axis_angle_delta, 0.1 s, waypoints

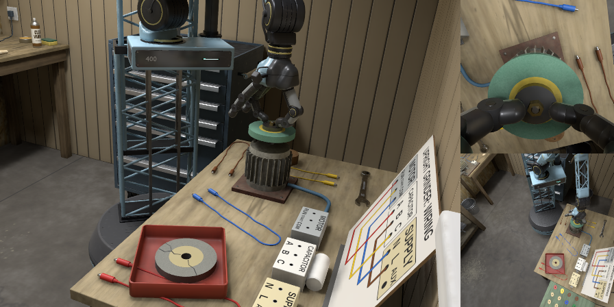R 632 204 188, 1 0 -100, -85 -52 0, 26, tips 0 -26 157, 30 114 166, 0 24 160, -30 116 164. Base. Camera 1642 -234 575, -87 28 -40, 28 96 7

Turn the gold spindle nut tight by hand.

position: 0.0 0.0 0.1; rotation: 0.00 0.00 1.00 15.1; gripper: 2.6; thumb: 0.0 0.0 0.0; index: 0.0 0.9 -0.7; middle: 0.0 0.0 0.1; ring: 0.0 0.7 -0.6
base: 0.0 0.0 -0.1
